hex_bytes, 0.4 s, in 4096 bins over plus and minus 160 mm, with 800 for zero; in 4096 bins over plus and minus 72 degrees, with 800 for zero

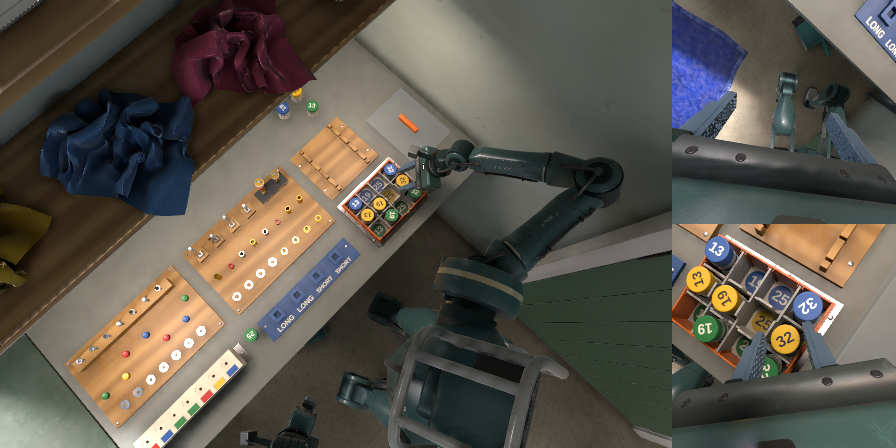R 185 1177 402, -55 84 0, -1 0 100, 45. L -83 1008 -216, 0 100 0, 38 0 93, 110. Base. Camera 1239, 0 97 23, 100 0 0

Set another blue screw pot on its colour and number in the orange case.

A9F9978327BD83286187C800800800800800800000800800800
